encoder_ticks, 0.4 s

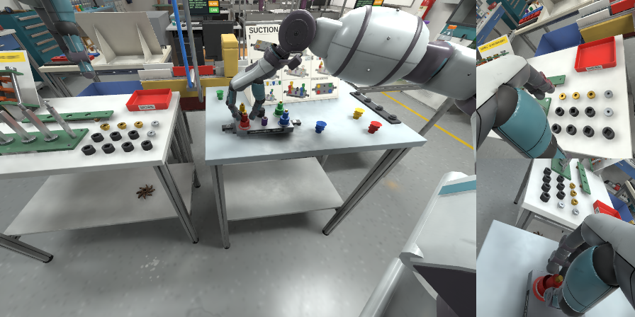R joints 111 86 -66 120 98 -62 -8, 621 -385 77, 0 -2 -100, 75 66 -1, 21, tips 21 37 153, 33 79 154, 9 79 154. L joints 138 24 -74 99 68 -98 70, 768 -45 265, 0 0 -100, -100 0 0, 119, tips 22 14 152, 30 -130 154, 6 -130 154. Torso joints 287. Base. Camera 239 -51 379, 55 -44 -71, -62 -78 0
3311,3026,1300,3410,3163,1338,1953,21,21,37,153,33,79,154,9,79,154,3616,2324,1207,3173,2824,931,2842,119,22,14,152,30,-130,154,6,-130,154,287,0,0,2048

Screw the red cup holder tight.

3344,2928,1273,3251,3420,1134,1405,21,21,37,153,33,78,154,9,79,154,3616,2324,1207,3172,2824,931,2841,119,22,14,152,30,-130,154,6,-130,154,287,0,0,2048
